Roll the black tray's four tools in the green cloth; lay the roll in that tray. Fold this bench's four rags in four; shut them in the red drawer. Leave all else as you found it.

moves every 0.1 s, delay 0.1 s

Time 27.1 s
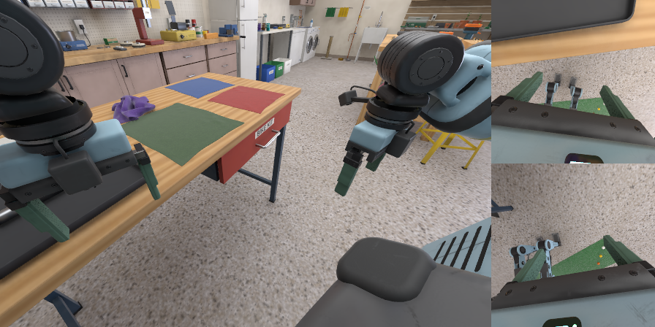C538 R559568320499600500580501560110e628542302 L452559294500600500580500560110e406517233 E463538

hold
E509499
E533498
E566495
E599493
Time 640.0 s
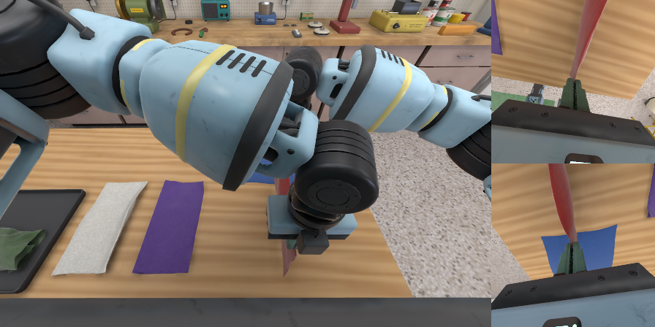C548 R524590330500600500400500501003e593544298 L523590280500600500600500500003e451515297 E500549

hold
hold
hold
R499500493 L500500493
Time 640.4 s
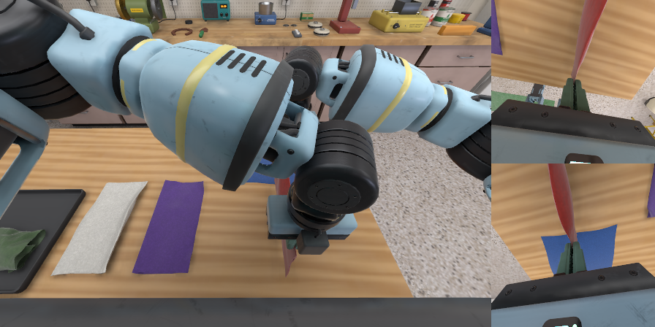C548 R524590330500600500400500501003e593544298 L523590280500600500600500500003e451515297 E500549

R498501486 L500501485
R498502482 L499502481
R497504483 L498504483
R494508489500500498500 L495509489500500497500
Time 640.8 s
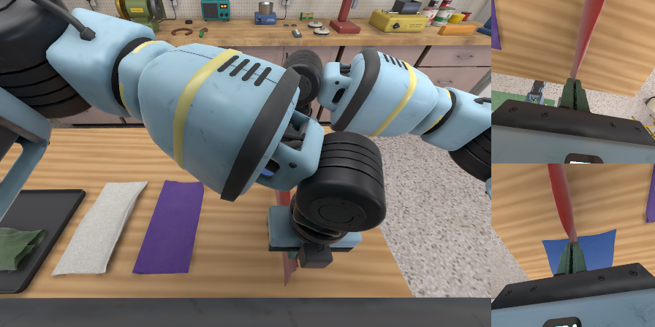C548 R523591324500600500400500501003e595545297 L523591274500600500600500499003e452515297 E500549

R491513496500500495500 L492513496500500494500
R486516500500500493500 L486516500500500493500e480505505
R483516500500500492500 L483516500500500492500e477504504
R481515500500500493500e483502504 L481515499500500493500e473506504
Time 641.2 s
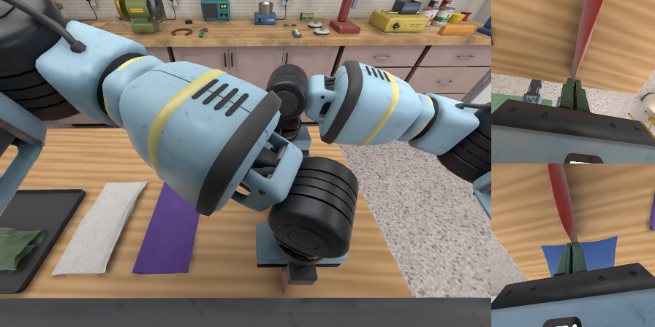C548 R518597322508600500400508501003e586547300 L518597272508600501600492500003e445517298 E500549

R480513500500500494500 L480513500500500494500
R480513500500500494500 L481513500500500494500
R480515500500500494500 L481515500499500494500
R481515500500500494500 L481515499499500494500
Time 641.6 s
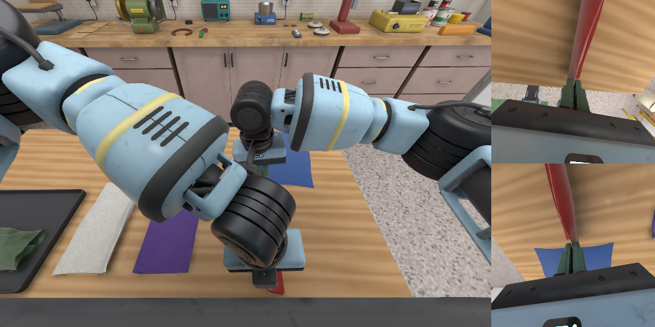C548 R510603323517598500402517501003e574549302 L510603272518598501598482500003e433521300 E500549

R482515499500499494500 L482515500500500494500
R482516499500499494500 L482515500500500494500
R482515500501500493500 L482514500500500494500
R481515500501500492500 L481515499500500493500e469515496
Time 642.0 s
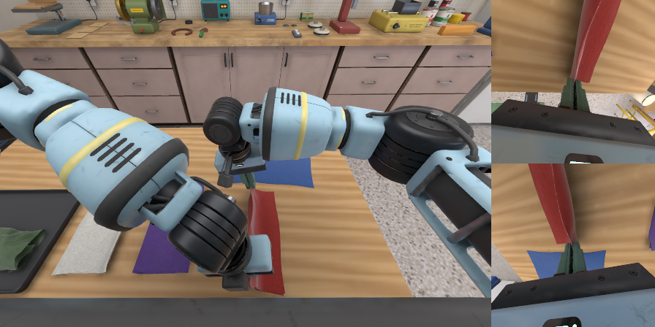C548 R502610323526596500404526500003e561551303 L502609272527596500596473500003e421528300 E500549

R480515500500500492500e463500497 L481515499500500492500e466517493
R480515500500500493500e463496495 L481515499500500493500e465519492
R481512500500500495500e467498493 L482513500500500494500e468517490
R485512499500500497500 L484512500e475513491
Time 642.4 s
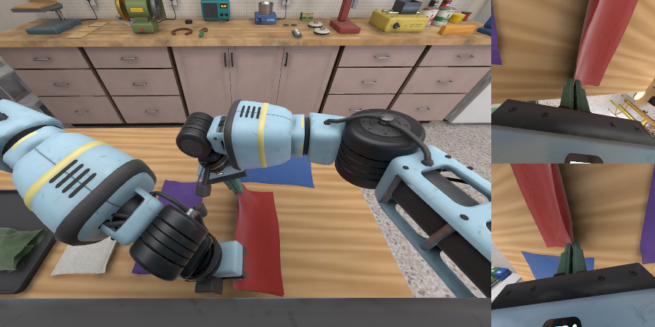C548 R494616322537593500407537500003e545551300 L494616272537593500593463499003e406535297 E500549

R487511500 L487510500500500499500e483509493
R490508500 L490508500e489504496
R493506500 L493505500
R496503500 L496503500
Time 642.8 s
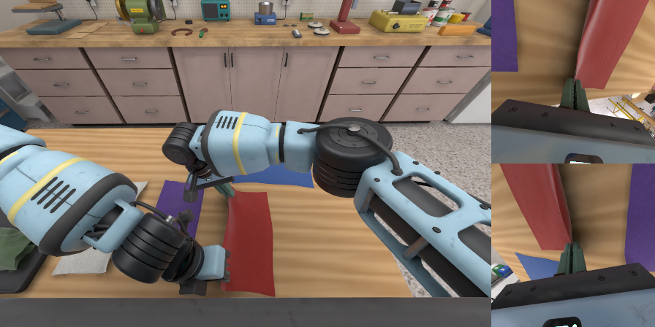C548 R489620322539592500408539500003e539554299 L489620272539592500592461499003e401538294 E500549

hold
hold
hold
R500500500500500500505 L500500500500500500505
R499500500 L499500500
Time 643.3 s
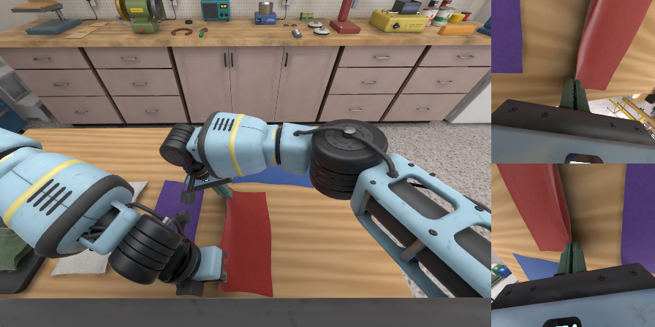C548 R488620322539592500408539500003e539554298 L488620272538592500592462499003e400538294 E500549

R498500501500500501512 L498500500500499500511
R497500501499500502500 L496500500500499501500
R496501500499500503508 L495500500500500503508
R494501500500500504500 L494500501500500505500
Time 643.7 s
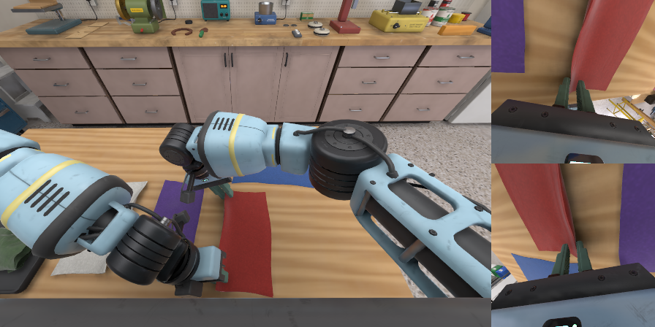C548 R487620323537593500407537500021e539554298 L487620272537593500593463500021e400537294 E500549

R493500500500500506500 L493500501500500507500
R490499500500500509500 L490500500500500509500
R488499500500500511500 L487499500500500511500
R487498501500500512500 L486498500500500511500e514482503
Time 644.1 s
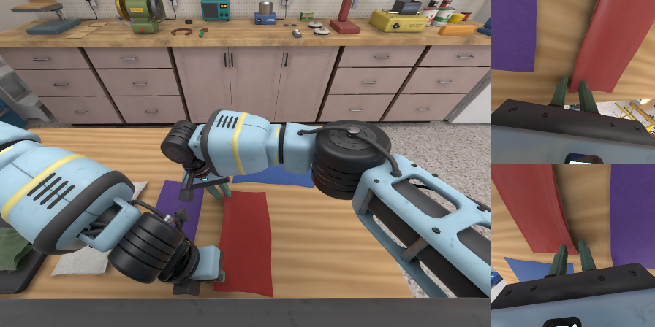C548 R483620322527596500404527500023e542554299 L483620272527596501596473500023e404533295 E500549

R486495501500500511503 L487495500500500511503e513479503
R490487501500501510500 L490487500500500510500
R494479500500500508504 L493480500500500508504
R499477501501501506500 L497479501500501506500
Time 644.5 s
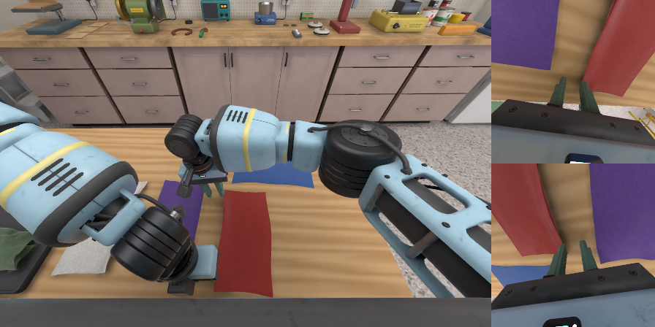C548 R478616323511599499401511500027e546553301 L478616272512599501599488500027e409523295 E500549

R503482501501502504500 L499482502500503504500
R509485503500505503500e515490504 L500484506500506503500
R515485505500508502504 L501485509500508503504
R522485507500512501500 L501486512500511502500
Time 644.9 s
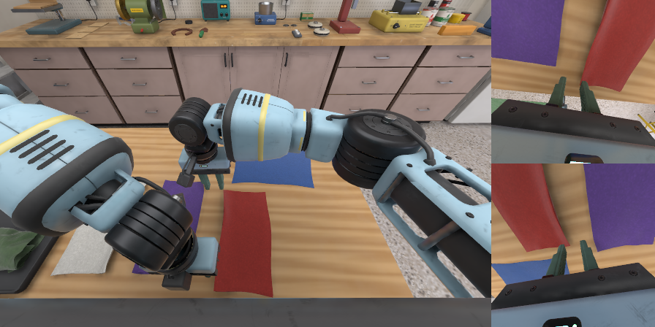C548 R481608323505600500400505506031e553549302 L478608274506600500600494494031e410516293 E500549

R527486508500514501503 L502486515501514502503
R530487509501516502500 L502487518501516502500
R532487510501517502500 L503488519501517502500
R534488511500518501500 L502489521500518501500e499496497
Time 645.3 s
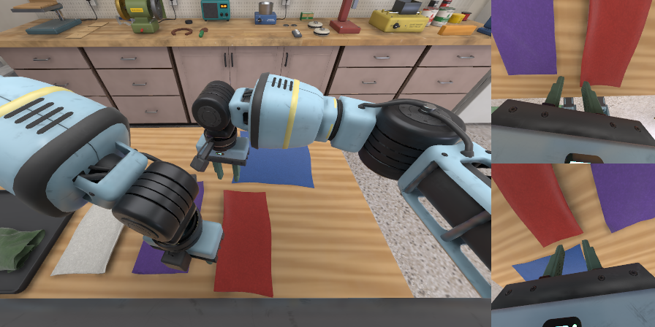C548 R492602327503600500404503527035e566547303 L478602280503600500596497473034e409513292 E500549

R535490511500519501504 L503490522500519501504e499495498
R534492510500519501500 L503491522501519501500
R533493510500519500500 L504493522501519501500
R530495509500518500500 L503495523500518501500
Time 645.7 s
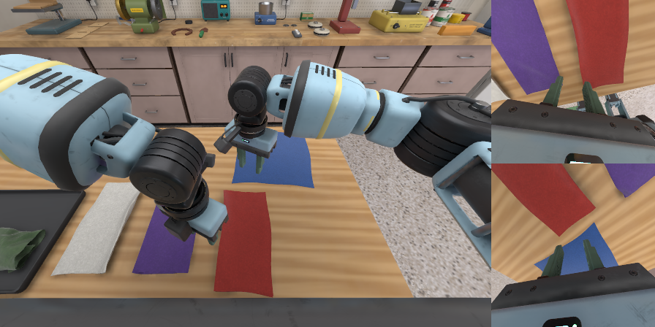C548 R507598332501600500415501553039e579546302 L480598290501600500585499448038e408513292 E500549

R527497508500517501500e523496495 L503497523500517500500
R524499507500516501500 L504499522500516500500
R521499507500515501500 L504500522501515500500
R520501506500515501500 L505501525501516500500
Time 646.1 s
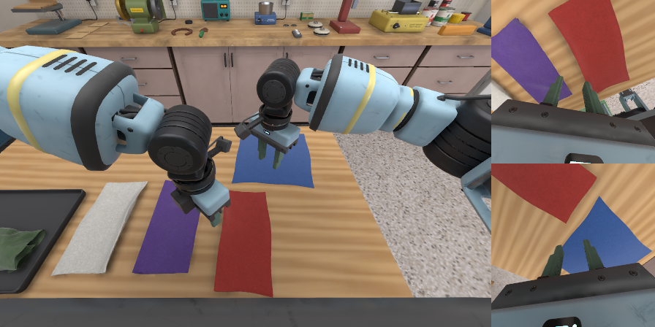C548 R519597336499600499433500575039e588545300 L482597301501600500567499426038e409516293 E500549

R520502506500515501500 L505502527500516499500
R520503506500515501500 L506503529500516499500
R520503506500516501500 L507503530501516499500e510508506
R519503506500516501500 L508504532501516499500e511507506
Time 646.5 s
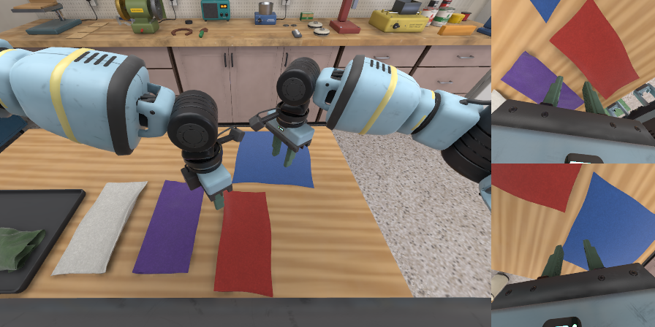C548 R527598338498600500450499586039e595546297 L484597311502600499550498414038e412520296 E500549

R518504506499516501500 L508504531501516499500
R518504506499515501500 L507504531501515499500
R517504505500514501500 L507504530501515499500
R515504504500514500500 L507504529501514499500
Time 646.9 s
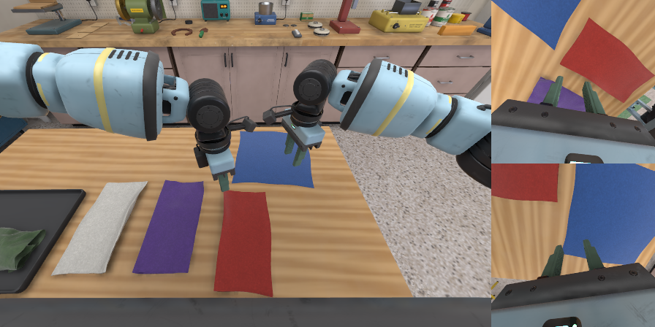C548 R536599341496600500473499596039e600548295 L487599326503600499527498404038e417525298 E500549

R513504504499513500500 L507504527501512499500
R512504504499511501500 L506504524501511499500
R511504503500509501500e507499497 L505504521501510499500e511506504
R508503502500507500500 L504503516501507499500e509505503
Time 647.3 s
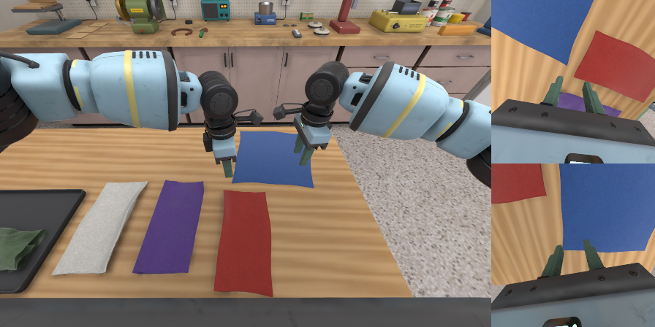C548 R540601342495600499489500599039e603548293 L490601336504600499511499401038e422529301 E500549

R505502501500505500500 L503502511501505499500e506504502
L501501506e503502501
R501501500500501500500 Le501499500
hold
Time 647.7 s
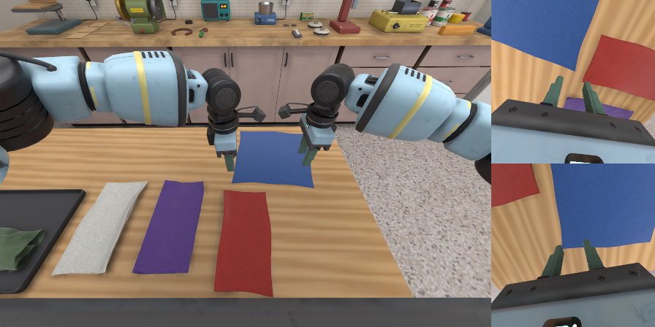C548 R542602343495600500495500600039e604548293 L491602340505600500505499400038e424530301 E500549

hold
B501500500
B509498500
B522495500
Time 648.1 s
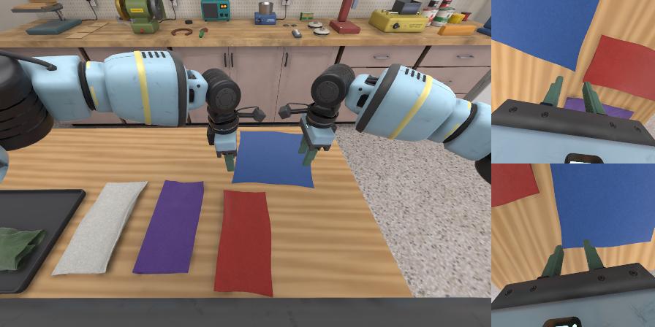C548 R542601343495600500495500600039e604548294 L491601340505600500505500400038e424530302 E500549

B530493500
L502503505 B528494500
B516497500
hold
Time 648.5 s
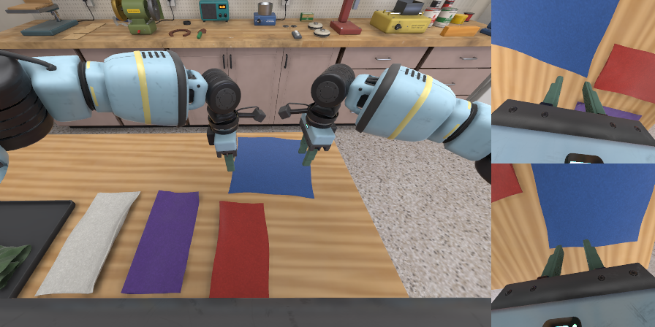C549 R542602342495600499495501600039e604548291 L491602339505600499505499400038e423530300 E500549

L498496494
hold
hold
hold
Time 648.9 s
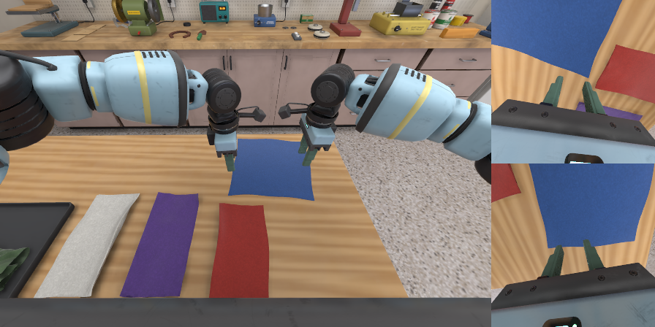C548 R542601343495600500495500600039e604548293 L491601340505600500505500400038e424530302 E500549

hold
hold
hold
hold
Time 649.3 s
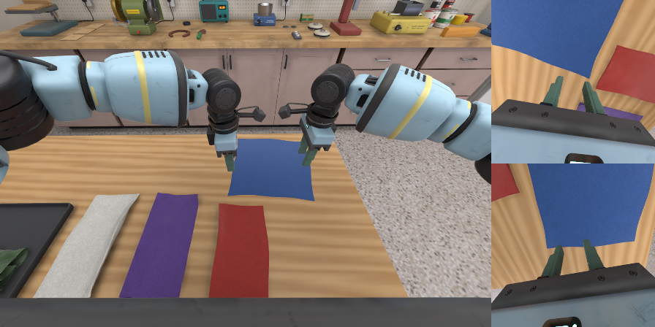C548 R542602343495600500495500600039e604548293 L491602340505600500505500400038e424530301 E500549

R501503503500501500500 L501503505500501500500
R503506505500502499500 L503506509500502500500
R504510508500503498500 L504510514500503499500
R505512511500504498500 L505513517500504499500
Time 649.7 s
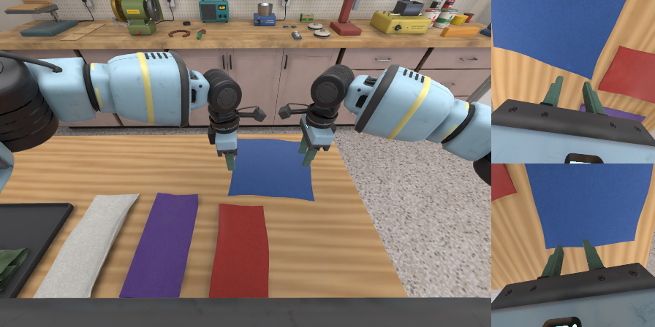C548 R543603344496600500497500600039e603549293 L492603343505600500503500400038e426533302 E500549

R505514512500504498500 L505514520500504499500
R505514513500504498500 L506514521500505499500
R505513512500504499500 L506513520501505499500
R505512511500504499500 L505513518501504499500
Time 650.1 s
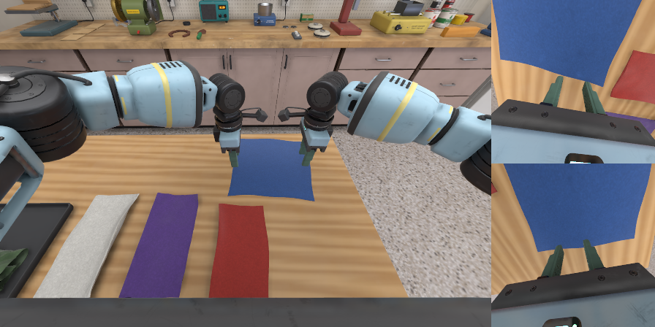C548 R545610350498600500504500600039e600552294 L494610352507600499496499400038e433539303 E500549

R504510508500503499500 L504510515501503499500
R503507506501502499500 L503507510
R502504503 L502503506500501500500
hold
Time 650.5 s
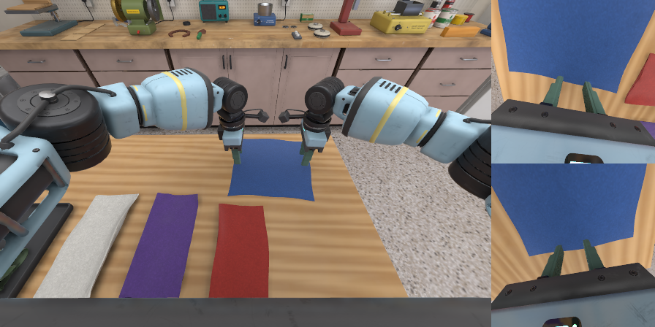C548 R547613353500600500507500600039e598553295 L495613357508600499493500400038e438543303 E500549

L500500500
R500500500
hold
hold
